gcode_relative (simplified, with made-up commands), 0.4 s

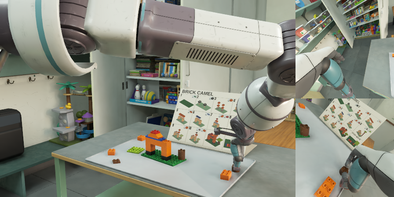R 655 -581 22, 4 0 -100, 100 -3 4, 12, tips 24 35 133, 26 81 135, 9 54 93. L 683 236 465, 0 0 -100, -93 -37 0, 119, tips 22 14 152, 30 -130 154, 6 -130 154. Camera -559 -514 522, 96 23 -18, 24 -97 -1

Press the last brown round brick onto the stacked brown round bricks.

T1 G91 G1 X0.2 Y-0.4 Z-0.2 A0.0 B0.0 C0.0 S5.5
T1 M100 (thumb) -0.1 5.0 0.0
T1 M100 (index) 0.3 -3.4 0.0
T2 G91 G1 X-0.1 Y0.0 Z0.0
